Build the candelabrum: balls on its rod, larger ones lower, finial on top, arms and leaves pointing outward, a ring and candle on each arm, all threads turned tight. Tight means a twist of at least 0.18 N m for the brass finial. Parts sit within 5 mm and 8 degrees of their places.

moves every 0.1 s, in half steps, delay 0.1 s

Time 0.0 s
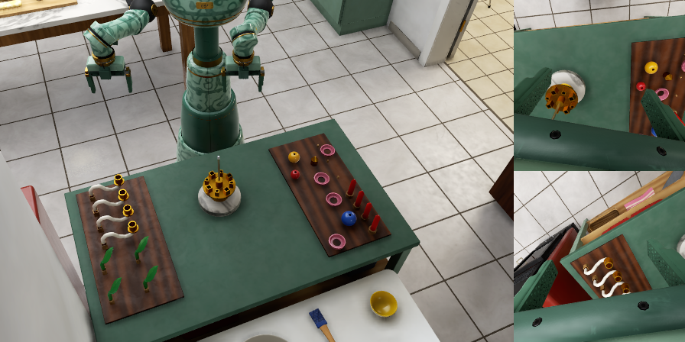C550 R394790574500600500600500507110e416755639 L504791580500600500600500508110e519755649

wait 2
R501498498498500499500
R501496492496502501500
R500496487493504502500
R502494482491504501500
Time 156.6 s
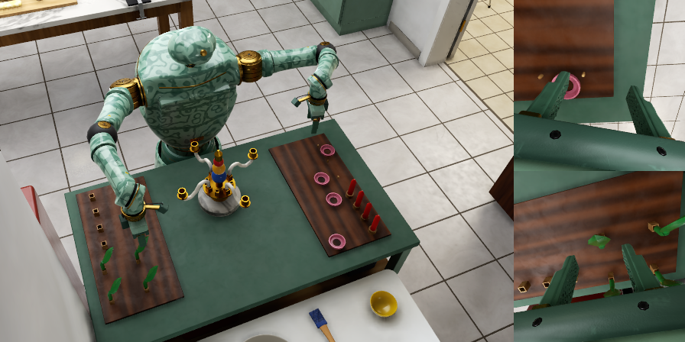C550 R428837460500600500538500407054e396792524 L572847595500600500489500599070e586814663

R499534502
R498550499
R498558499
R499552502
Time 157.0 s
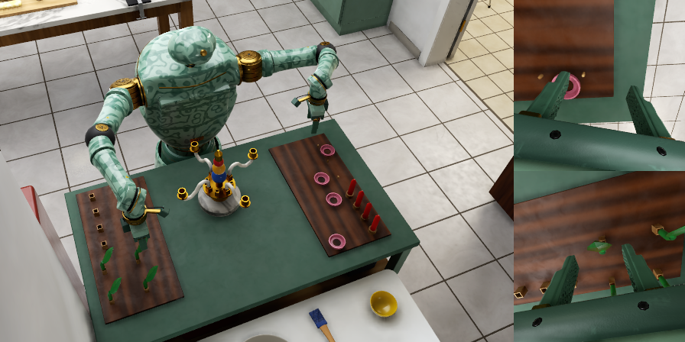C550 R428843460500600500538500407054e394795523 L572847595500600500489500599070e586814663

R499544502
R499528502
R500510500
hold
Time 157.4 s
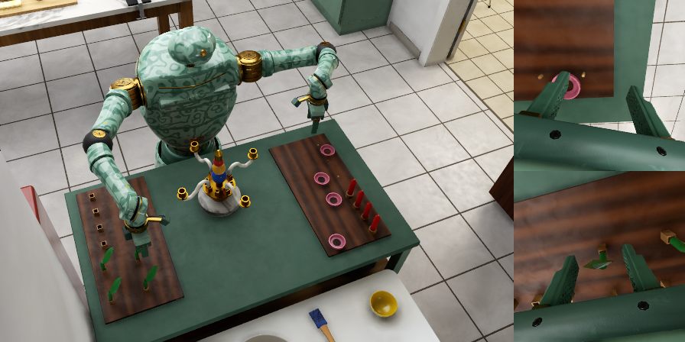C550 R428853460500600500538500407054e391800522 L572847595500600500489500599070e586814663

hold
R499500502500498500478
hold
R499498502500500500500
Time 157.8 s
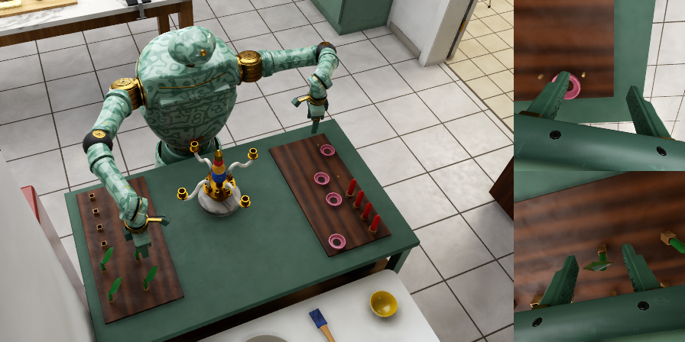C550 R428853460500600500538500408046e391800522 L572847595500600500489500599070e586814663

hold
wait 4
R500490500
R500472500
R499462502500500500490
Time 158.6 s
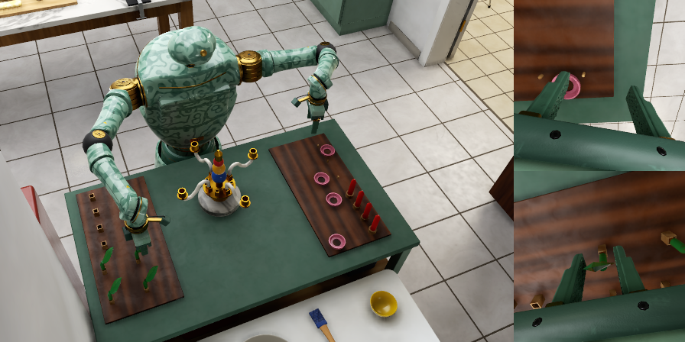C550 R428853460500600500538500408035e391800522 L572847595500600500489500599070e586814663

R499460502500500500490
R499472502500500500490
R500486500
hold
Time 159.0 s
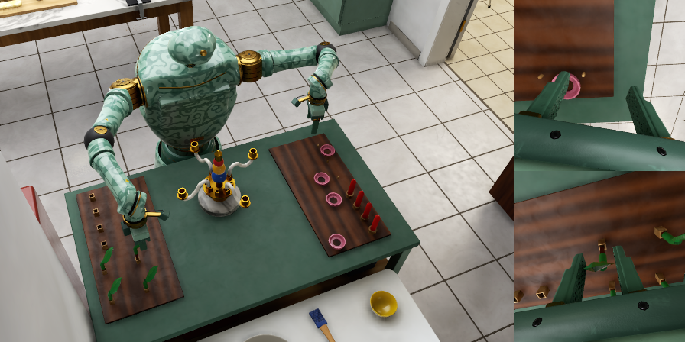C550 R428846460500600500538500408034e393796523 L572847595500600500489500599070e586814663

hold
hold
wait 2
R499474504500506500500
R501448509500516500500
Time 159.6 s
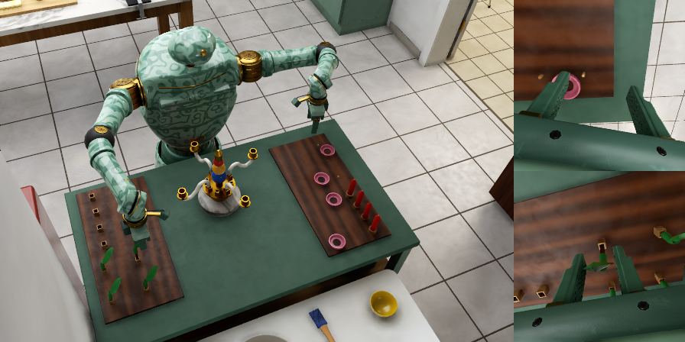C550 R428845460500600500538500408034e393796523 L572847595500600500489500599070e586814663

R510436522500538500500
R514440534500558500500
R516452541500566500500
R518464543500568500500
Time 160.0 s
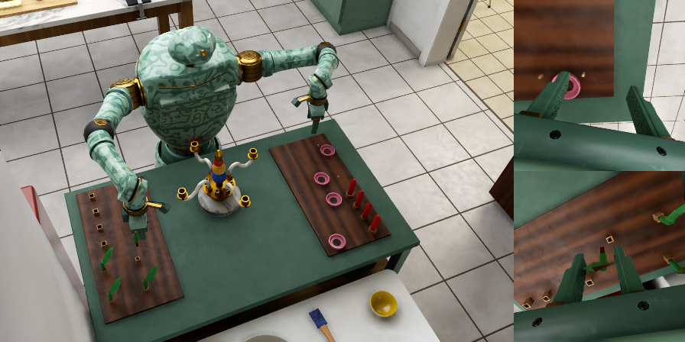C550 R430833464500600500512500401034e393790525 L572847595500600500489500599070e586814663

R520472548500568500500e472492508
R522476551500568500500
R522480551500568500500
R522480549500570500500
